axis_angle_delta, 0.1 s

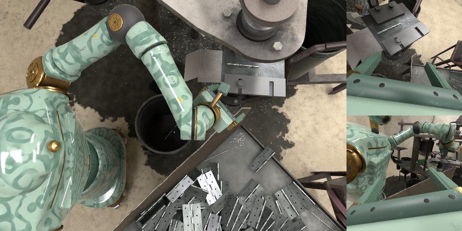R 349 -275 1036, -10 99 -6, 95 11 29, 110. L 665 151 1006, 56 43 -71, 59 -80 -1, 105. Camera 505 -49 1743, -1 22 -98, 100 -3 -1

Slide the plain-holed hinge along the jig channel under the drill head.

right position: 0.0 0.0 0.0
left position: 0.0 -0.3 0.1; rotation: -0.11 -0.11 -0.99 0.4
